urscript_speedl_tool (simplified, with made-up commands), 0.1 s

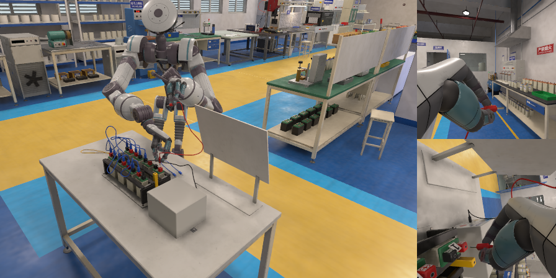R -218 720 1238, -7 75 -65, 98 -8 -20, 0, tips 21 45 153, 24 73 154, 9 56 79. L -144 433 1244, -9 60 -79, -63 58 51, 0, tips 22 -44 153, 24 -71 155, 9 -56 79. Base. Camera 920, 1 44 90, 100 -3 0

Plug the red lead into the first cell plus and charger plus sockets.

right: speedl(in_tool([0.000, 0.000, 0.000, 0.00, 0.00, 0.00]), a=5)
right: rq_move(255)
right: set_thumb([0.000, 0.000, 0.000])
right: set_index([0.000, 0.000, 0.000])
right: set_middle([0.000, 0.000, 0.000])
left: speedl(in_tool([-0.001, 0.003, 0.007, 0.00, 0.00, 0.00]), a=5)
left: rq_move(255)
left: set_thumb([0.000, 0.000, 0.000])
left: set_index([0.000, 0.000, 0.000])
left: set_middle([0.000, 0.000, 0.000])
set_base([0.000, 0.000, 0.00])
